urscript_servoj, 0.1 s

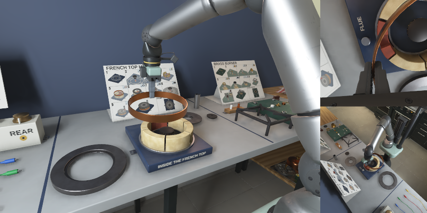R joints 3 26 24 86 -14 66 -56, 588 128 1041, 9 -2 -100, -98 17 -9, 4. Torso joints 474. Base. Camera -40 387 1236, 85 -40 -34, -43 -90 1
servoj([0.0588, 0.4594, 0.4240, 1.4979, -0.2491, 1.1483, -0.9826])
rq_move(247)
set_torso([0.474])
set_base([0.000, 0.000, 0.0000])

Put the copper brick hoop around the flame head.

servoj([0.1114, 0.4567, 0.4522, 1.5255, -0.2377, 1.1405, -1.1362])
rq_move(255)
